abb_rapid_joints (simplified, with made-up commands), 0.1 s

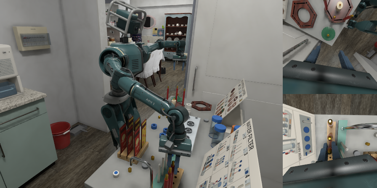R joints 87 54 -109 39 94 -71 -111, 527 -612 949, 3 -21 -98, -99 -14 0, 13. L joints 130 77 -119 120 -77 95 -38, 359 341 1112, 0 0 -100, -98 -18 0, 60. Torso joints 465. Base. Camera 592 -1092 1436, -35 86 -37, 93 38 1
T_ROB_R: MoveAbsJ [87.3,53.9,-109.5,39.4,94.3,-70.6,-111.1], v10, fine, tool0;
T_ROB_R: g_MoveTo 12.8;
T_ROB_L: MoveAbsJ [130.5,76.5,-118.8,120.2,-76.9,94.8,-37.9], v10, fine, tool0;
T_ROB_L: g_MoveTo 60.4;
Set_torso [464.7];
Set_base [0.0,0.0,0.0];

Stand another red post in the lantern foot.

T_ROB_R: MoveAbsJ [88.8,54.6,-109.4,40.6,93.5,-71.8,-110.8], v60, fine, tool0;
T_ROB_R: g_MoveTo 0.0;
T_ROB_L: MoveAbsJ [130.5,76.6,-118.8,120.3,-76.9,94.8,-37.9], v10, fine, tool0;
Set_base [-0.1,0.1,0.0];
